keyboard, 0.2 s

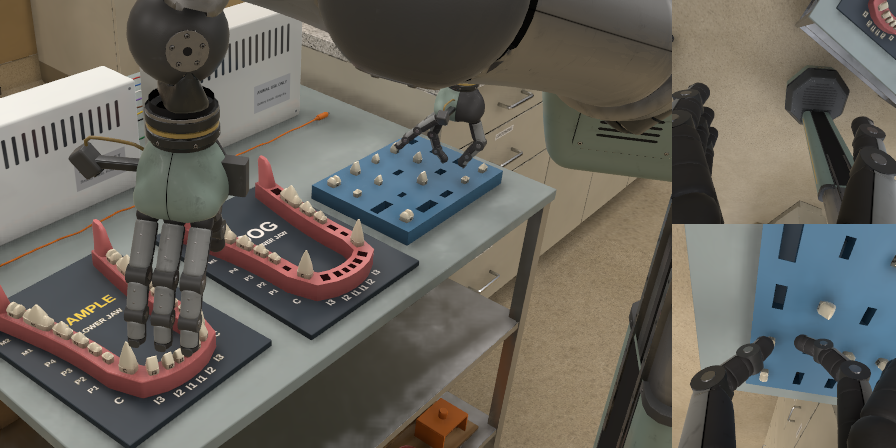R 264 786 1484, 1 100 0, -91 1 41, 19, tips 0 -19 145, 23 102 129, 0 17 147, -23 101 130. L -107 479 642, 0 100 0, 18 0 98, 126, tips 0 76 145, 23 -74 147, 0 -74 147, -23 -74 147. Base. Camera 882, 3 54 84, 100 -5 0

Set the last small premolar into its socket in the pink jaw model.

R> d35 w33 e8 x1
